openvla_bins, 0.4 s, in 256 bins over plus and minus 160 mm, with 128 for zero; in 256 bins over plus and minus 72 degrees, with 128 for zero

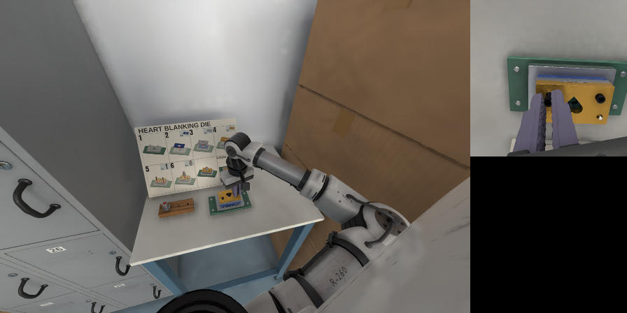R 7 140 611, -1 77 64, -88 30 -37, 8. Base. Camera 569, 0 -78 -63

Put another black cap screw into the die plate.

128 132 131 128 128 128 0 128 128 128
